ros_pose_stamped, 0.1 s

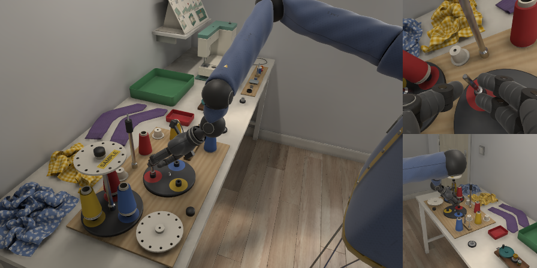R 758 164 851, 65 30 -70, 3 -93 -37, 17, tips 0 -20 177, 15 19 178, -15 19 178. Base. Camera 223 684 1503, 45 -67 -58, -81 -58 4
pose: {position: {x: 0.7582, y: 0.1635, z: 0.8507}, orientation: {x: -0.920, y: 0.051, z: -0.343, w: 0.181}}
gripper: {position: 0.0168}
thumb: {thumb_x: 0.0000, thumb_y: -0.0203, thumb_z: 0.1769}
index: {index_x: 0.0152, index_y: 0.0193, index_z: 0.1783}
middle: {middle_x: -0.0152, middle_y: 0.0188, middle_z: 0.1783}
base: {forward: 0.0000, left: 0.0000, turn_left: 0.000}

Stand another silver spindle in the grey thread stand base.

pose: {position: {x: 0.7470, y: 0.1452, z: 0.8755}, orientation: {x: -0.922, y: 0.054, z: -0.341, w: 0.175}}
gripper: {position: 0.0182}
thumb: {thumb_x: 0.0000, thumb_y: -0.0212, thumb_z: 0.1769}
index: {index_x: 0.0152, index_y: 0.0194, index_z: 0.1776}
middle: {middle_x: -0.0152, middle_y: 0.0198, middle_z: 0.1783}
